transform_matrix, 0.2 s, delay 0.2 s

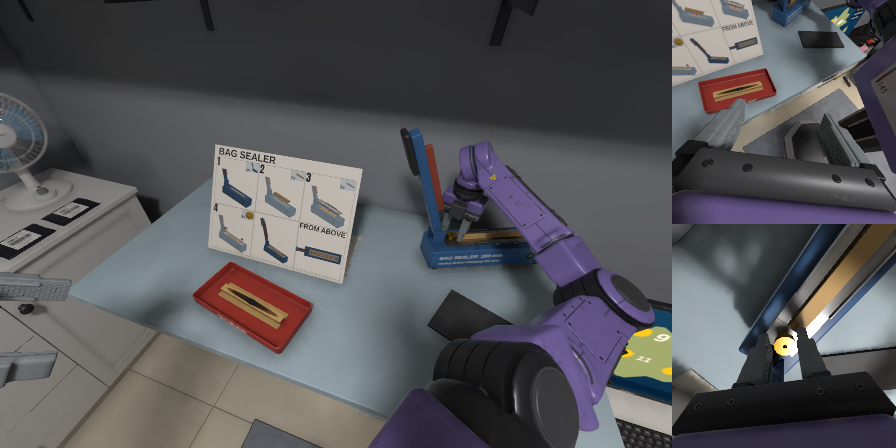R 289 -680 939, 0 -1 -100, -99 -11 0, 33. L 449 47 1167, -22 -75 -62, -97 26 3, 94. Base. Camera 110 -60 1452, 54 -53 -65, -71 -71 0
right matrix: 0.107 -0.994 -0.003 0.289 -0.994 -0.107 -0.005 -0.680 0.005 0.004 -1.000 0.939; gripper: 0.033
left matrix: -0.134 -0.966 -0.222 0.449 -0.604 0.257 -0.755 0.047 0.786 0.033 -0.618 1.167; gripper: 0.094
base: 0.000 0.000 0.000

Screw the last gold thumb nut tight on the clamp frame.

right matrix: -0.554 -0.833 -0.003 0.285 -0.833 0.554 -0.007 -0.679 0.008 -0.001 -1.000 0.940; gripper: 0.016
left matrix: -0.135 -0.966 -0.222 0.449 -0.603 0.258 -0.755 0.047 0.786 0.032 -0.617 1.167
